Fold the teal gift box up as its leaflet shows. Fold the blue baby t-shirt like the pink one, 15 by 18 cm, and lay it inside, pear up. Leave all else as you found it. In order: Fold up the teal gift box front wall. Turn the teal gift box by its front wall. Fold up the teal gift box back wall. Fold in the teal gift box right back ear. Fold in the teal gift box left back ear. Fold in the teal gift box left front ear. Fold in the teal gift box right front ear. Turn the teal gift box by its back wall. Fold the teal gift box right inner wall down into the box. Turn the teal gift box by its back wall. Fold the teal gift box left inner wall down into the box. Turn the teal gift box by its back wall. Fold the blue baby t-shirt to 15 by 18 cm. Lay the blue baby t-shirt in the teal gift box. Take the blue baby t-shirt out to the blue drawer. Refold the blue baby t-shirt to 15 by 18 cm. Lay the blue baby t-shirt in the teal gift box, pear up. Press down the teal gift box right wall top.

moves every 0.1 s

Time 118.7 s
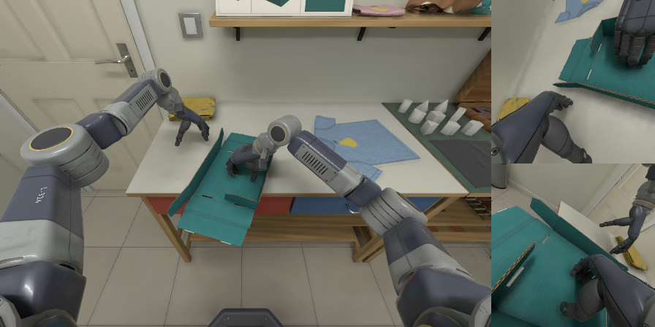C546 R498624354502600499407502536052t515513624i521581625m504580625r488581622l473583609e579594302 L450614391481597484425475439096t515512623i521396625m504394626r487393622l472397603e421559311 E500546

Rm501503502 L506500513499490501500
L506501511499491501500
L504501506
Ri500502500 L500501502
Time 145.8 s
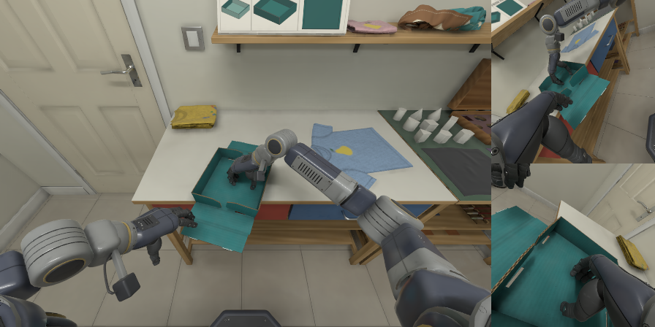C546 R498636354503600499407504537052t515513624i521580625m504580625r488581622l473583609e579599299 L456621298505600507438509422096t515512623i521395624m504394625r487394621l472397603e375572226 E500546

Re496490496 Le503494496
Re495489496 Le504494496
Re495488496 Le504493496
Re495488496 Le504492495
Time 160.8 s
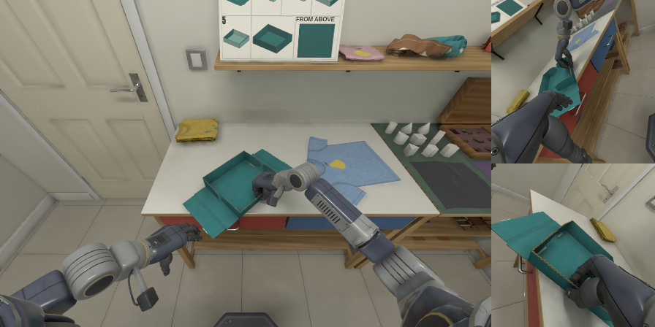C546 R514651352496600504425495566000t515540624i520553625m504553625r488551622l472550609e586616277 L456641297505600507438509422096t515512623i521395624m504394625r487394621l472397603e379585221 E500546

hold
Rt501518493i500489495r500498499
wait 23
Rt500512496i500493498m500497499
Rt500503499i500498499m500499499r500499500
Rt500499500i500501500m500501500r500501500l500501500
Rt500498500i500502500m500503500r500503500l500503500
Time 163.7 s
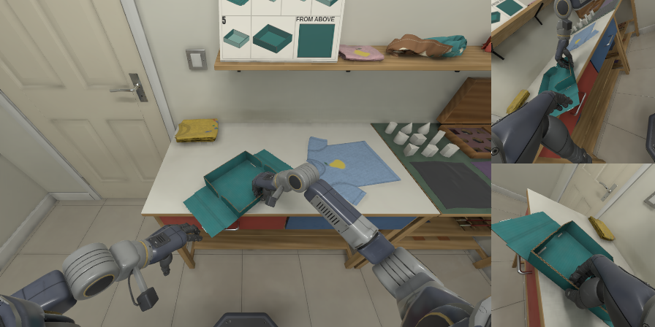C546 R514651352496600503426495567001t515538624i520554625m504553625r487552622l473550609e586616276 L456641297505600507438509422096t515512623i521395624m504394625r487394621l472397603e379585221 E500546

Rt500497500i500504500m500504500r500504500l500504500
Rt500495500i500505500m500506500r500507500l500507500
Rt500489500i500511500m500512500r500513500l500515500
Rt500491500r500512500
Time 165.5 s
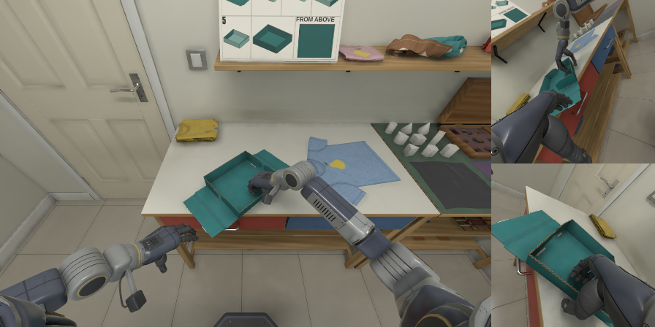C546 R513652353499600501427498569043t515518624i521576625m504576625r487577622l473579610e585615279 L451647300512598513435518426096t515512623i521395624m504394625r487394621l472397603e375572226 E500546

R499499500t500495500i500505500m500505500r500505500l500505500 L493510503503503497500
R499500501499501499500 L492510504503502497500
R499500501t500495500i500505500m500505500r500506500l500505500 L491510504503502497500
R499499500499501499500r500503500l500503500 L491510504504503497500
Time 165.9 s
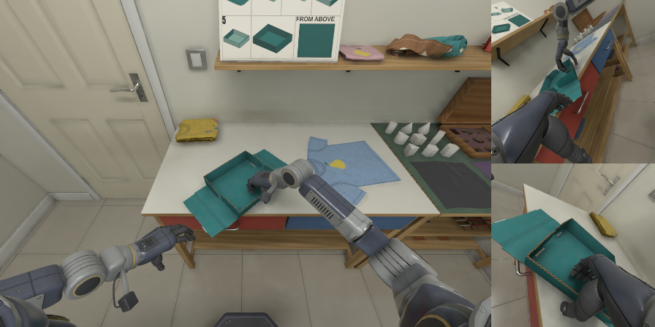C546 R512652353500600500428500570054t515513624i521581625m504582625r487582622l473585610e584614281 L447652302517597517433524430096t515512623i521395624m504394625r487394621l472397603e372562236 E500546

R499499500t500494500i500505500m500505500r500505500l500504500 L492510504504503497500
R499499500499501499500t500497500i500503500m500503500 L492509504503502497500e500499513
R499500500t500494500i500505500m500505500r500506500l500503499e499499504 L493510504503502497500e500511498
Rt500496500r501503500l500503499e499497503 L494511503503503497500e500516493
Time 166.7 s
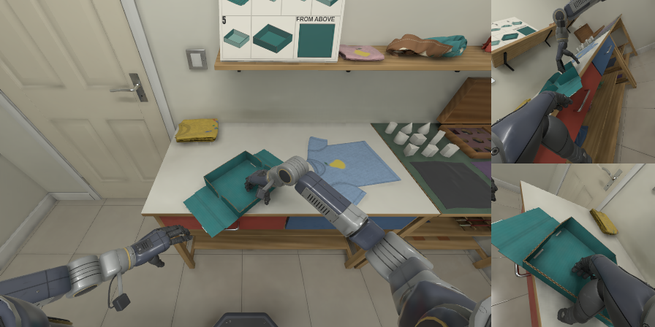C546 R511652354503600497430504571077t515501624i521593626m503593625r488593622l473592608e583612284 L443662307527593525432537437096t515512623i521395624m504394625r487394621l472397603e373568241 E500546

R499499500500500499500t500495500i500505500m501505500r500506500l499507497 L504511504502500498500
R499499500499501499500t500496500i500504500m501504500 L504510504502500498500
R499499500499501499500t500495500i500505500m500505500r500505500l499505498 L505510504502500498500e504519498
R500499501i500504500m500504500r500504500l500504498 L505511503502500498500e504518499
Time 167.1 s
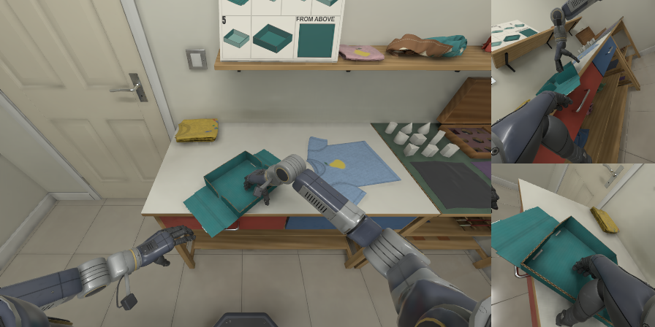C546 R510652354504600495431506572089t514494624i521599626m504599625r488599622l472598606e582612285 L445667309530591528433541438096t515512623i521395624m504394625r487394621l472397603e374576241 E500546

R500500501499501499500t501496499i500505499m500505500r500505500l500504498 L505510503502500498500e504516501
R499500500t501497499m500504500r500504500l500503498 L505509503502500498500e504515501
R499499500499501499500t500495499i500504499m500505500r500505500l500504498 L504509503502500498500e504513502
R499499500 L503509503502500498500e504512503
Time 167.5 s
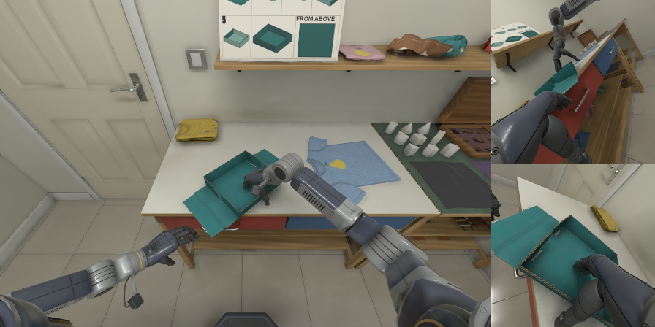C546 R510652355505600494432508573096t515490623i521604624m504605625r487605622l473601604e581611287 L446671311533589530434545439096t515512623i521395624m504394625r487394621l472397603e376582241 E500546

Le503508503
hold
L501499499
hold
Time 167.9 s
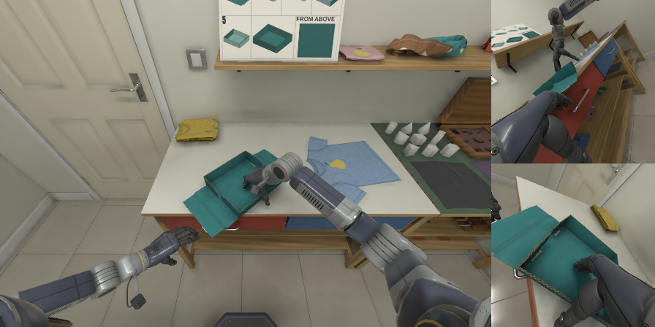C546 R510652355506600494432508573096t515488623i521606624m504606625r487607622l472604602e581610287 L447672311534589531435546440096t515512623i521395624m504394625r487394621l472397603e376584241 E500546

hold
hold
L500499499
hold
L500499499
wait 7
R501503499 L503499502
R501506499 L506499505
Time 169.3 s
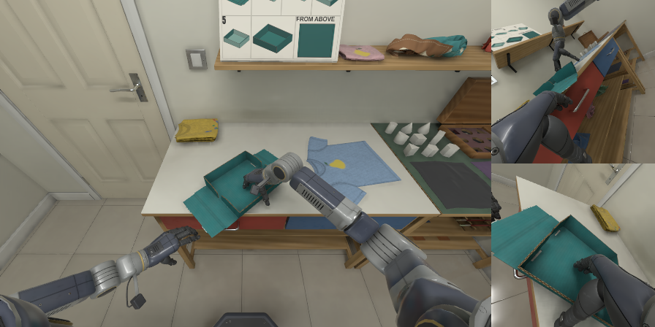C546 R510652355506600494432508573096t515488623i521606624m504606625r487607622l472604602e581611287 L447672312534589531435546440096t515512623i521395624m504394625r487394621l472397603e376584241 E500546

R501508499 L508499506
R501508499 L509499506
R501508499 L509498507
R501508499 L509498507
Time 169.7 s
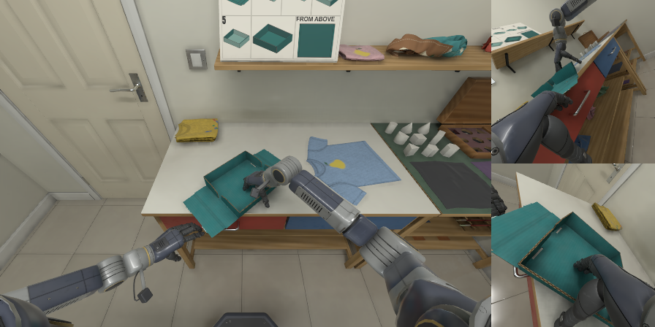C546 R510655355505600494432508573096t515488623i521606624m504606625r487607622l472604602e581612286 L451672315534589531435546440096t515512623i521395624m504394625r487394621l472397603e377586244 E500546

R501510498 L508499506
R501512498 L507499506
R501512498 Lm500498500
Rm500502502
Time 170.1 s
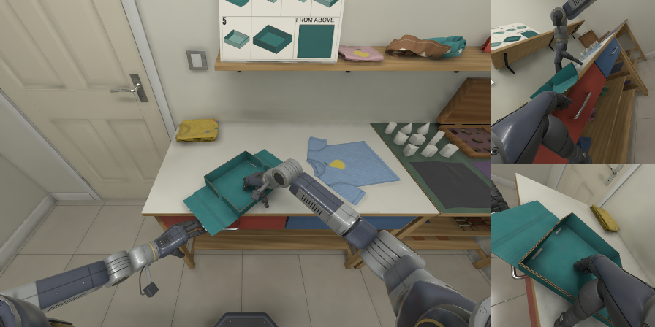C546 R509656357503600497432504573096t515488623i521606624m504604624r487607622l472604602e581613286 L453672318534589532435547440096t515512623i521395624m504395625r487394621l472397603e378588247 E500546

R502511497m500503502
L502499501m500497500
Rm499504502
hold
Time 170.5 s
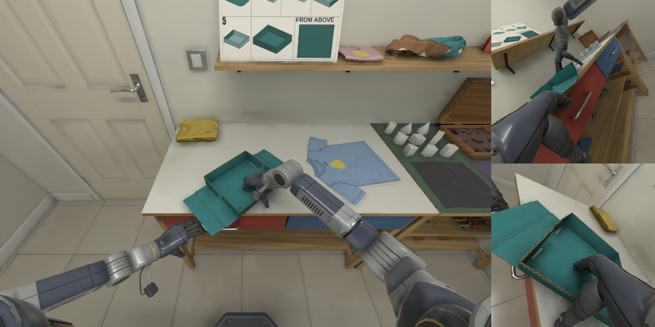C546 R509656357503600498432504573096t515488623i521606624m504605624r487607622l472604602e581614285 L453672318534588532435547440096t515512623i521395624m504394626r487394621l472397603e378588247 E500546

Rm499504502
Rm499505502 Lm500498499
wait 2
Rm499506500 Lm500497499
L502497501
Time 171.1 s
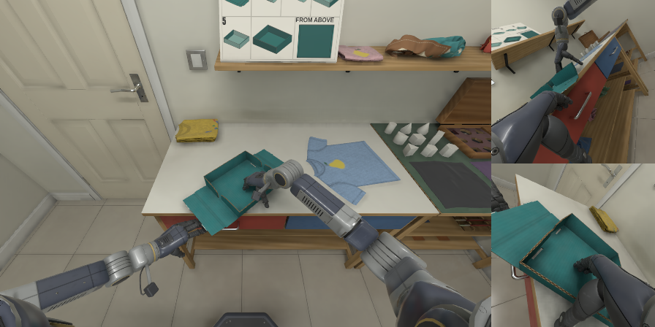C546 R509656357503600498432503573096t515488623i521606624m504605626r487607622l472604602e581614285 L453672318534588532435547440096t515512623i521395624m504394625r487394621l472397603e378588247 E500546

L503493502
Rm499507500 L503489502m501498499
L503487502
L503487503500500500500
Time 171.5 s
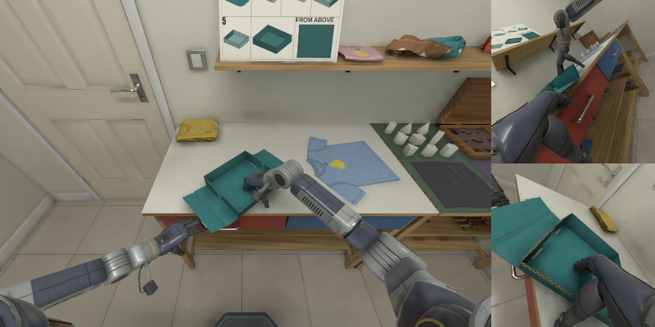C546 R509656356503600498432503573096t515488623i521606624m504605626r487607622l472604602e581614285 L454668319534588532435547440096t515512623i521395624m504393625r487394621l472397603e377586246 E500546

L503486504
Rm499508500 L503487505501500499500
L504488506502500499500
L506488507502500498500
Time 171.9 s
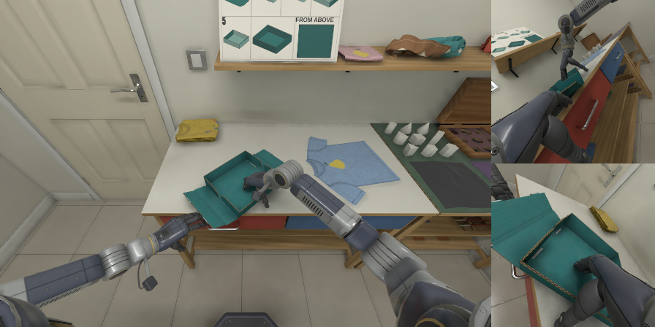C546 R509656356503600498432503573096t515487623i521606624m504605626r487607622l472604602e581614285 L455662320535588533436548441096t515512623i521395624m505393625r487394621l472397603e376584246 E500546

L506489508502500498500
L507491509502500498500
Rm499508500 L508493509502500498500m499499500
L508496510
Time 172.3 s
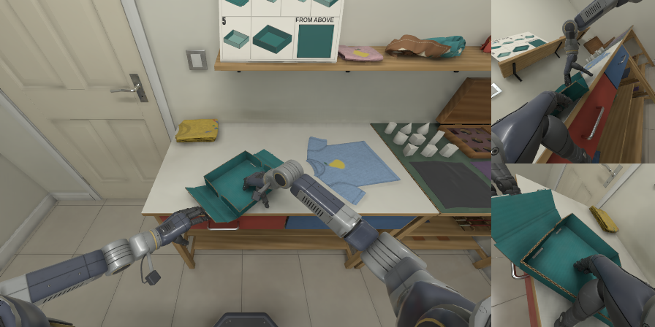C546 R509656356503600498432503573096t515487623i521606624m504606625r487607622l472604602e581614285 L458658324538585536437552442096t515512623i521395624m505393625r487394621l472397603e377585247 E500546

L508499510501500499500
L508501510m499499500
Rm500508499 L508502509500500499500
L506503507
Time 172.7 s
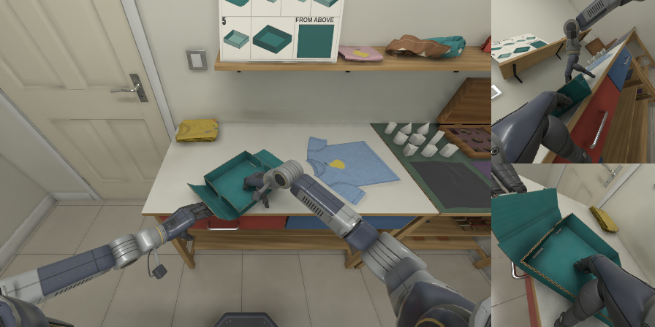C546 R509656356503600498432503573096t515487623i521606624m504606625r487607622l472604602e581614285 L461657328540584537438554443096t515512623i521395624m504394625r487394621l472397603e378588250 E500546

L503502504500500500500
Rm499508500
L501500501m500497500
hold
hold
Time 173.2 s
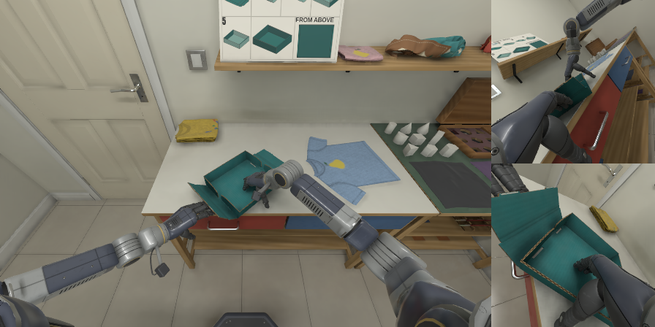C546 R509656356503600498432503573096t515487623i521606624m504606625r487607622l472604602e581614285 L462658329540584537438554443096t515512623i521395624m503394626r487394621l472397603e379589251 E500546

L503501504m501497499
L505501508
L506500510
L507499510m500497499
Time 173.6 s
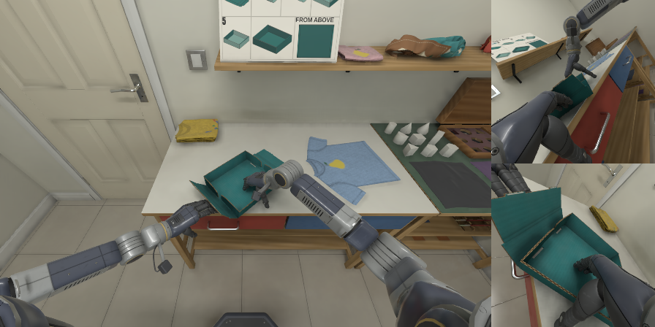C546 R509656356503600498432503573096t515487623i521606624m504606625r487607622l472604602e581614285 L464658331540584537438554443096t515512623i521395624m505394626r487394621l472397603e379590253 E500546

L507498509
L508497509
Rm499508500 L508498509
L508498509m499498499
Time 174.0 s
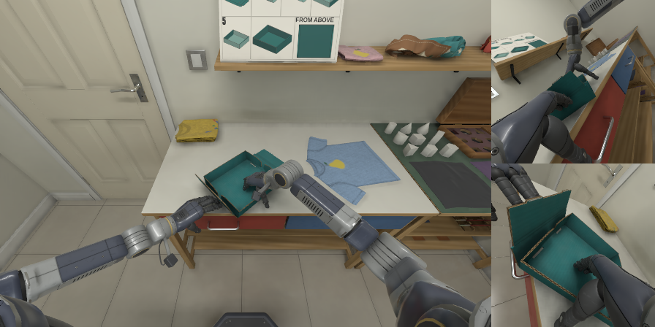C546 R509656356503600498432503573096t515487623i521606624m504606625r487607622l472604602e581614285 L467657334540584537438555443096t515512623i521395624m505393625r487394621l472397603e381591256 E500546

L507498509
L506499508
L504500505
hold
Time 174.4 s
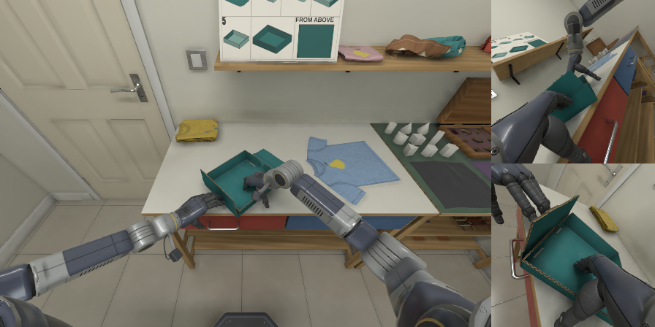C546 R509656356503600498432503573096t515487623i521606624m503609625r487607622l472604602e581614285 L469656337540584537438554443096t515512623i521395624m504394625r487394621l472397603e382592258 E500546

Li500499500
Rm500505500
Rm500504501 Lm499497500
hold
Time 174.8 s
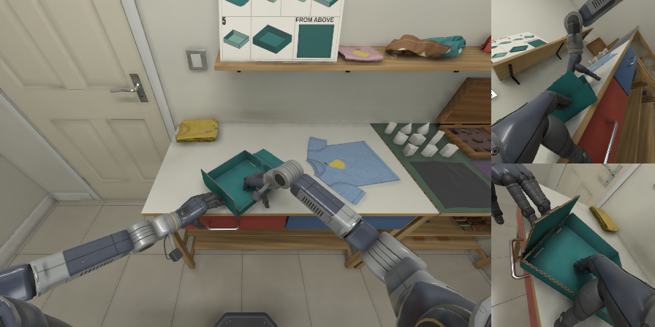C546 R510656356503600498432503573096t515487623i521606624m504609625r487607622l472604602e581614285 L469656337540584537438554443096t515512623i521395624m504394625r487394621l472397603e382592258 E500546

hold
Rm500503501
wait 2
Rm501502500
Li501499499
Rm501502501
Li500499500
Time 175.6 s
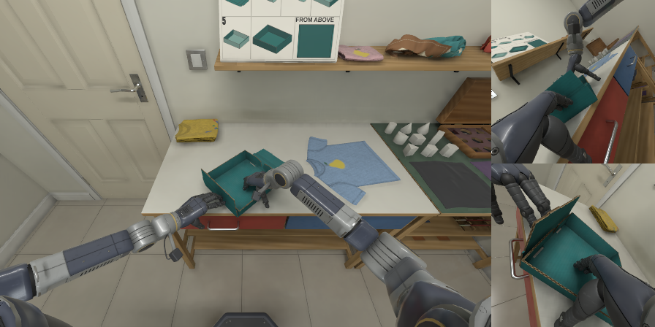C546 R510656357503600498432503573096t515487623i521606624m504608625r487607622l472604602e581614285 L469656337540584537438555443096t515512623i521396625m504394625r487394621l472397603e382592258 E500546

Rm500501501
Rm500501501
Lm500498500
Rm500500502
hold
hold
Rm500500502
Rm500499502
hold
hold
Rm501499501
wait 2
Lm499498500
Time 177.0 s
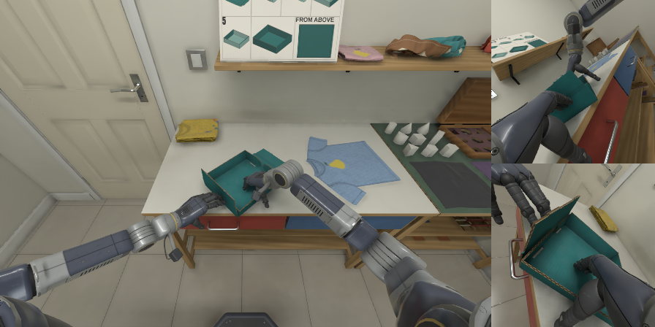C546 R509656357503600498432503573096t515487623i521606624m504607625r487607622l472604602e581614285 L469656337540584537438555443096t515512623i521394624m504394626r487394621l472397603e382592258 E500546

Rm500498502
hold
hold
R501511497
hold
Rm501498502
Rm501497502
hold
hold
hold
Lm500498499
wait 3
Rm500497503
hold
hold
Rm500497502
hold
Lm499498500
Rm500497501 Li500500499
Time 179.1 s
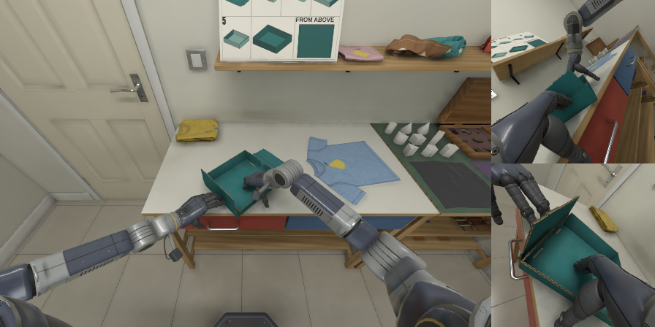C546 R509656357503600498432503573096t515487623i521606624m504607626r487607622l472604602e581614285 L469656337540584537438554443096t515512623i521394624m504393625r487394621l472397603e382592258 E500546

hold
Li499500500
Li500499500
Li500500501
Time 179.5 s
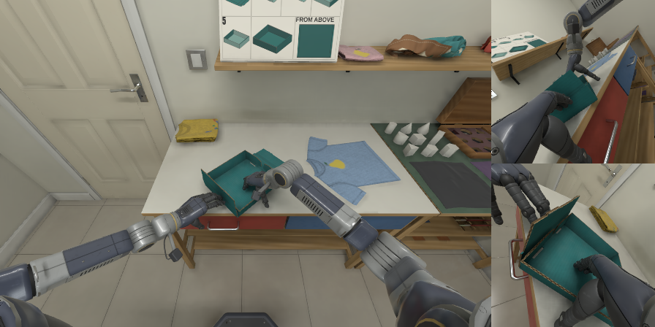C546 R509656357503600498432503573096t515487623i521606624m504607625r487607622l472604602e581614285 L469656337540584537438554443096t515512623i521394624m504394625r487394621l472397603e382592258 E500546

Lm500499500
hold
hold
hold
Rm500496502
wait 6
Li500499500
Rm501496502
hold
L501499500t500499500i500501500m499500500r500501500
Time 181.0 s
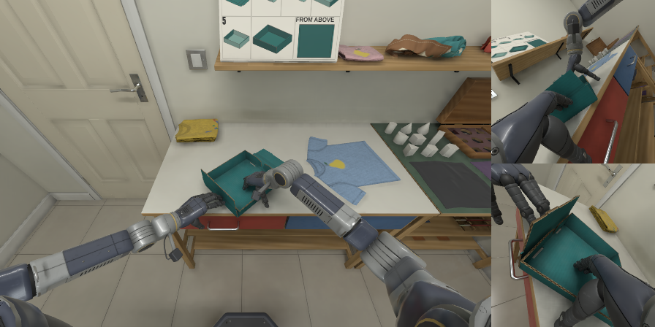C546 R509656357503600498432503573096t515487623i521606624m504606625r487607622l472604602e581614285 L469656337540584537438554443096t515512623i521395624m504394625r487394621l472397603e382592258 E500546

L500495501500500499500
L499491501501500499500t500498501i500501501m500502501r500503500l500501500
L499489501502500499500
L499489501502500498500t500497501m500498499r500503500l500501501
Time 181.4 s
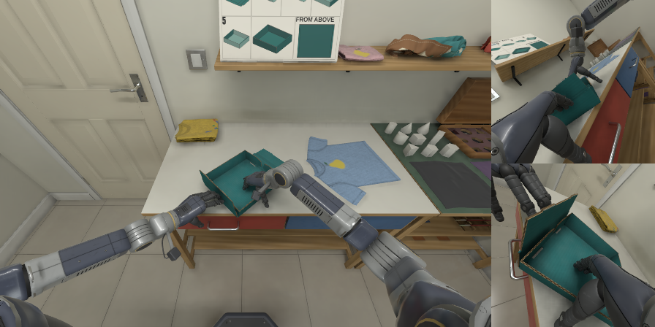C546 R509656357503600498432503573096t515487623i521606624m504606625r487607622l472604602e581614285 L469653337541583538439556444096t515510623i521399626m504398626r487396621l473399604e381590257 E500546

L499489501t500492502i500500501m500499499
Rm500496503 L500490501501500498500t500486502i500503501m500501499r500503500l499500500
L502490503t501478502i500508502m500504500
L503490504501500499500t501482501r500503500l500502501
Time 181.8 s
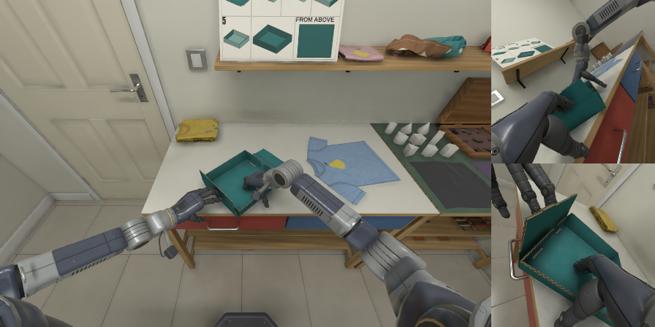C546 R509656357503600498432503573096t515487623i521606624m504606626r487607622l472604602e581614285 L469648338543581540441559445078t515495626i521404627m504401625r487400621l472400605e380589257 E500546

L504491505502500499500t501480499i500509501m500505500
L504491505t500488499r500503500l500502501
L504491505501500499500t500492499i500504499m500504500
Rm500497502 L505491505501500499500t499518499i500494497m500504500r500507500l500506502
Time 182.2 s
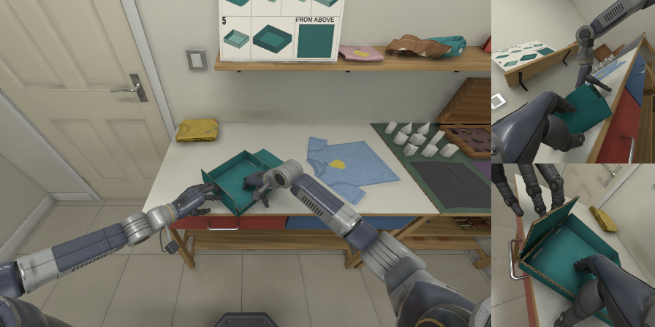C546 R509656357503600498432503573096t515487623i521606624m504606626r487607622l472604602e581614285 L470644340544580541442561446050t516477625i521416629m504407626r487403621l472402606e380588258 E500546

L507494506501500498500t499523499i500491497m500500499r500503500l500503501
Rm500497501 L509497508501500498500t500515499i500496498m500503500r500506500l500504502
L510499509502500499500t500506499i500498499m500501500r500502500l500501501
L510499509502500499500t500499500m500503500r500504500l500503501
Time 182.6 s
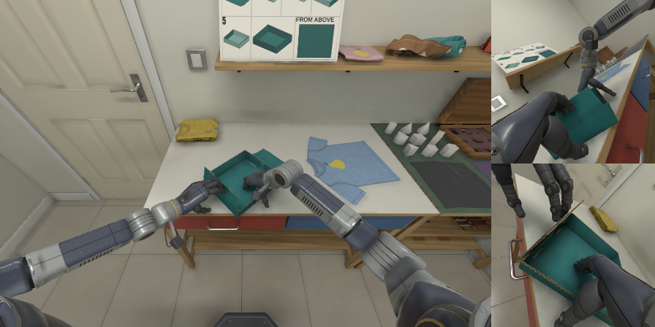C546 R509656357503600498432503573096t515487623i521606624m504606625r487607622l472604602e581614285 L474642343546578543443563447069t515496625i520414626m504411625r487409621l472407608e382591260 E500546

L509500508500500500500t500497500i500497499r500502500
L508500507499500501500t500489500i501500500m500503500r500504500l500503501
L508501506498500502500t501480499i500505500m500506500
L508502506498500502500t501480498i500506500m500507500r500504500l500504501
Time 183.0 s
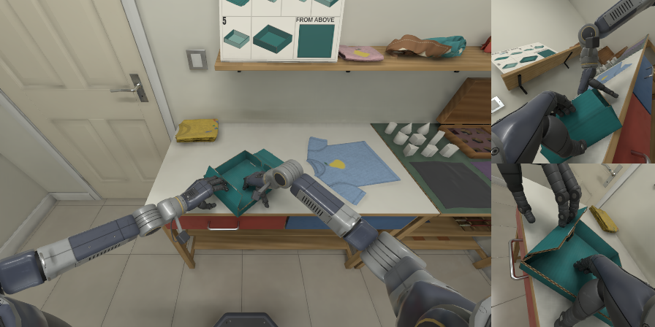C546 R509656357503600498432503573096t515487623i521606624m504606625r487607622l472604602e581614285 L477642346546578542443562447054t515486625i521418626m504415625r487413621l472410609e384592264 E500546

L508503506498500502500t500505500i500497500m500501500l500501500
L507504506498500503500t499510500i501497499m500500501r500504500l500503500
L507504506497500503500i501495500m500499500l500503500
L506504505497500503500t500501500i501497500m500502500r500504500
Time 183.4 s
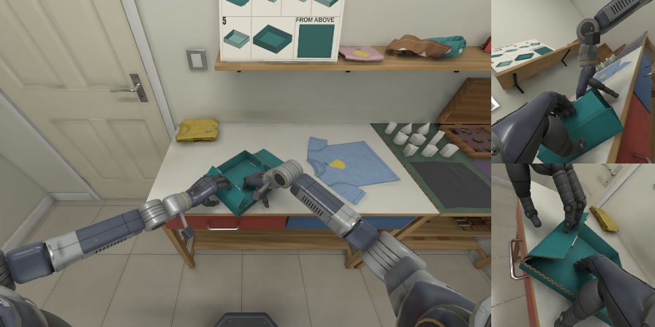C546 R509656357503600498432503573096t515487623i521606624m504607625r487607622l472604602e581614285 L479642349544580540441559446053t515487624i521419625m504420625r488417621l472414609e385591268 E500546

L506505505497500504500l500503500
Rm501497503 L506506505496500505500t500499500i500499500r500504500l500504500
L505506504496500504500t500492499i500504500m500501500
L504505504497500504500t501482497i499510499m500503500
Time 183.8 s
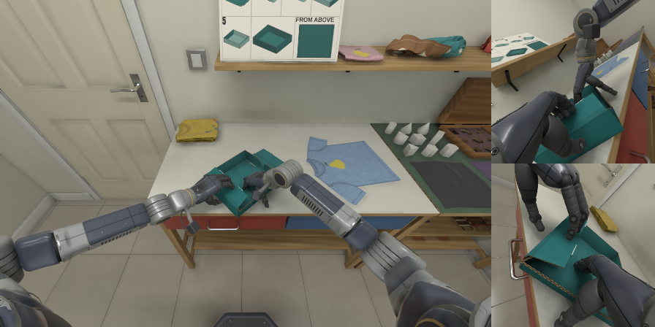C546 R509656357503600498432503573096t515487623i521606624m504607625r487607622l472604602e581614285 L481644350539584537438554443049t515485624i521419625m504423624r488421621l472419609e386590273 E500546

L503504502t502473494i499516498m500505500
Rm500496502 Lt500505501i500500501m500498501
Lt499514503m500496502
Lt499517503i501494501m500496501
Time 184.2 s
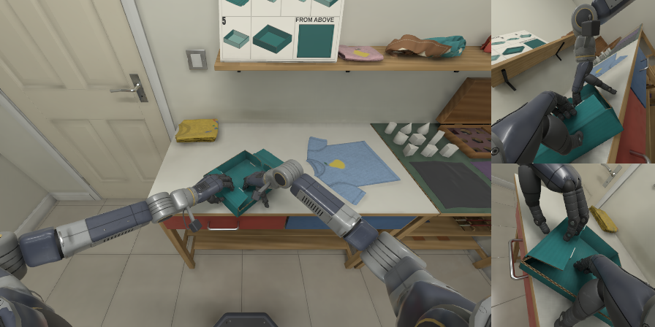C546 R509656357503600498432503573096t515487623i521606624m504607626r487607622l472604602e581614285 L482644351538585536437552443040t515479624i521425625m504423625r488422621l472419609e387589274 E500546

Lt500507500i501495500
Rm500496501 Lt500501500i500498500
Lt500498500i500501500
L500502500499499501500t500498500m500500501l500501500
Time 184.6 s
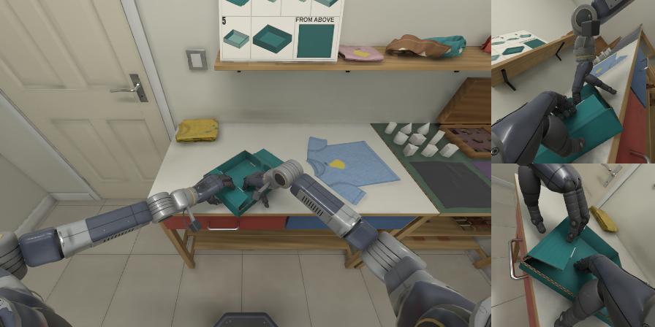C546 R509656357503600498432503573096t515487623i521606624m504607625r487607622l472604602e581614285 L482644351538585536437552443048t515485625i521421626m504423625r488422621l472419609e387589274 E500546

L500504501497499503500
L501505501495500505500t500498500i500502500r500501500l500501500
L501506502493500506500t500499500
L501506502493500507500t500499500m500501501r500502500l500501500
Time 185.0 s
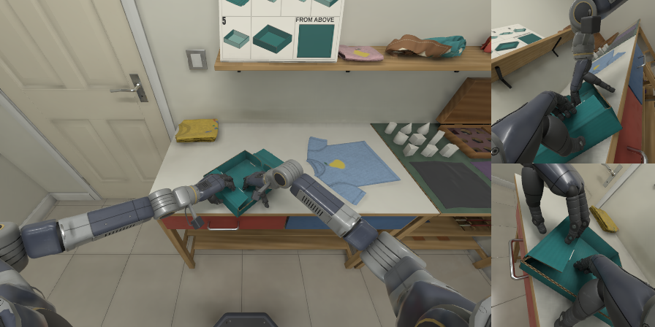C546 R509656357503600498432503573096t515487623i521606624m504607625r487607622l472604602e581614285 L482645351533589531434545440045t515483625i521423626m504423625r488422621l472420609e388585278 E500546

L500507501493500508500t500499500
Rm501496503 L500507501493500508500i500501500m500501501l500502500
L501507501493500507500t500496499i500503499m500501500
L501508501493499507500t500498500i500502500m500502501r500502500l500502500
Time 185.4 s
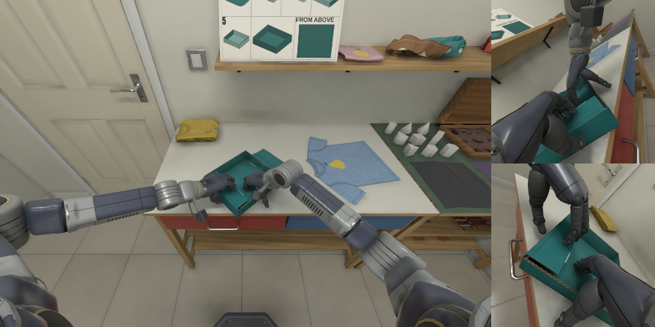C546 R509656357503600498432503573096t515487623i521606624m504607625r487607622l472604602e581614285 L482646351524594523430533436042t515482624i521425625m504425625r488424621l472422609e390575287 E500546

L500509501493500508500t500496500i500503500m500500501
L499508500493500508500t500490498i500506499m500502500r500503500l500503500
L499507499493500507500t500492499i500504499r500506500l500506500
L498509499493500507500t500497500m500500501r500505500
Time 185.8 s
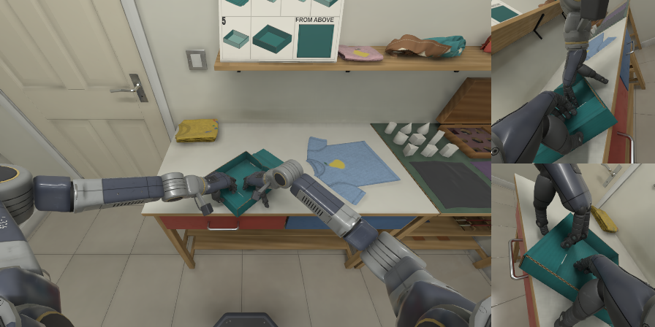C546 R509656357503600498432503573096t515487623i521606624m504607625r487607622l472604602e581614285 L482647351516598515428522434034t515475623i521427625m504426624r488428621l472426609e396564295 E500546

Re496498505 L498511498493500508500t500496500i500505500m500502501r500505500l500504500e521475518
Rm500495502 L497513498492499509500t500495499i500506500r500502500e525476519
L496515498492499509500t501493499i500507500m500503501r500502500l500502500e525476517
L495517497492500509500t501492498i500508499m500504501e525478515
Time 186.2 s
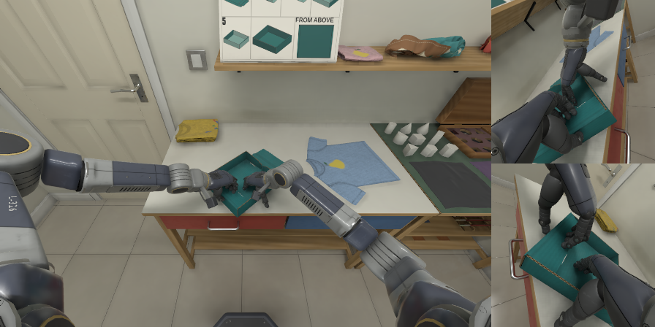C546 R509656357503600498432503573096t515487623i521606624m504607625r487607622l472604602e580614285 L483646352508599508427511433033t515475624i521427625m504427624r488432621l472430609e404553302 E500546

L494518497492500509500t501490498i500508499
L493520496492499509500t501489497i500509499m500504500r500501500
Rm500494502 L493520495493499508500t501487497i500509499l500501500
Rm500493502 Lt501485496i500510499m500504500
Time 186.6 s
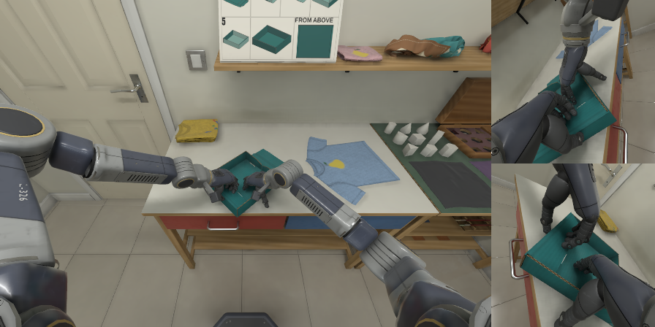C546 R509656357503600498432503573096t515487623i521606624m504608625r487607622l472604602e580614286 L483646353504600503426505432033t515476624i521428624m504428623r488433621l472431609e410546305 E500546

Lt501484496
hold
Rm501492502 Lt501482495i500511498m500505500
hold
